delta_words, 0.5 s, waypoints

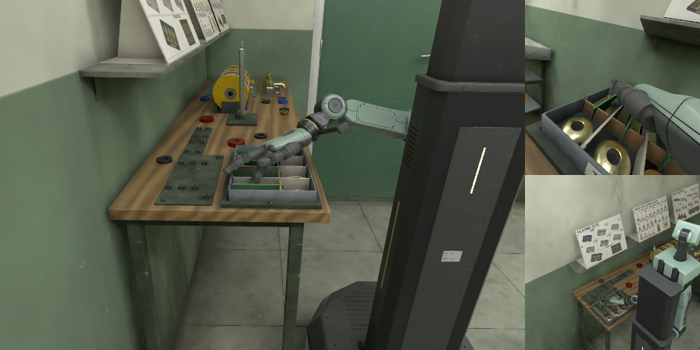R 40 406 790, -16 90 -40, -93 -28 -26, 11, tips 69 124 88, 32 125 149, 6 184 122, -23 174 117. Base. Camera 407, 1 43 90, 100 -2 0

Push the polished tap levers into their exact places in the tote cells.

R left 4 up 32 near 3 tipaway 1 tipright 1 close 2t500500500i498497501r500499500 B500500500
